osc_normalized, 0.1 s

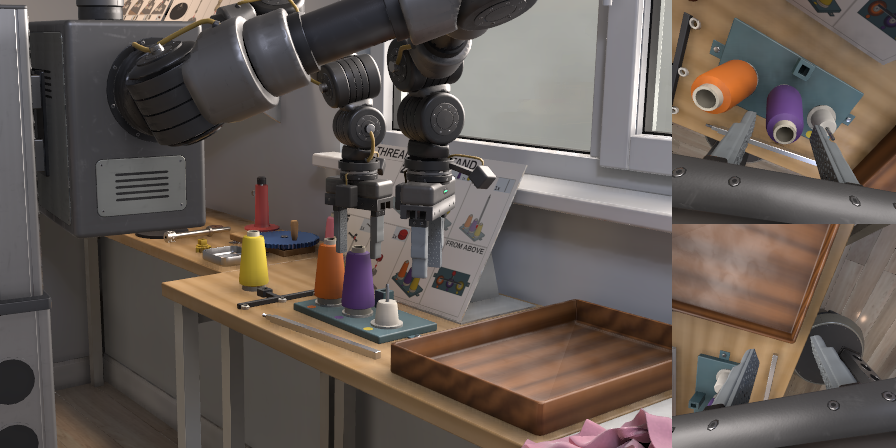R 433 -259 167, 0 0 -100, -79 -62 0, 60. L 485 21 129, 0 0 -100, 39 -92 0, 62. Base. Camera -324 -1345 482, 48 86 -19, 87 -49 1

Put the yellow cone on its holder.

[0.000, 0.000, 0.000, 0.000, 0.000, 0.000, -0.08, -0.017, 0.083, 0.098, 0.000, 0.000, 0.000, -0.13, 0.000, 0.000, 0.000]
